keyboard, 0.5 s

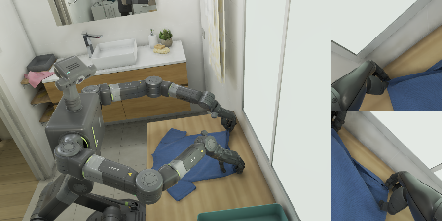R 168 945 882, 3 100 1, 99 -3 13, 43, tips 16 18 124, 21 76 125, 4 75 125, -13 74 122, -27 76 110. L 209 935 1151, 0 100 0, -100 0 -4, 0, tips 9 -49 121, 18 -55 126, 2 -57 127, -12 -47 122, -28 -50 109. Base. Camera 961, -8 55 83, 99 14 0

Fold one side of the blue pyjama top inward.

R> d12 s10 e1 j1 z11 thumb -1 -7 0 index 0 4 0 middle 0 3 0 ring 0 5 0 little 0 5 0
